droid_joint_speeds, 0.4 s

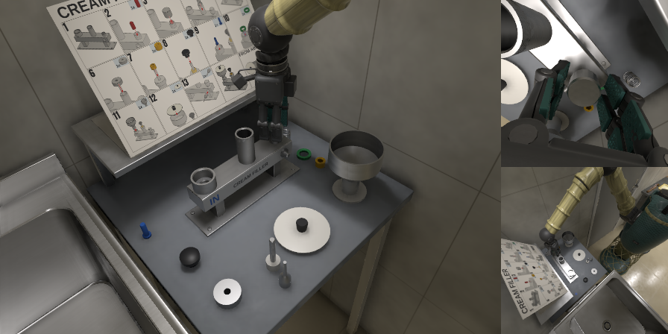R joints 144 18 -5 92 -15 -51 -30, 780 -438 143, 0 0 -100, 42 -91 0, 49. Torso joints 540. Camera 341 87 666, 51 -51 -69, -75 -66 -7

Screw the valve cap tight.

[-0.02, -0.19, -0.19, 0.00, 0.36, 0.04, 0.72, 0.70, 0.000]
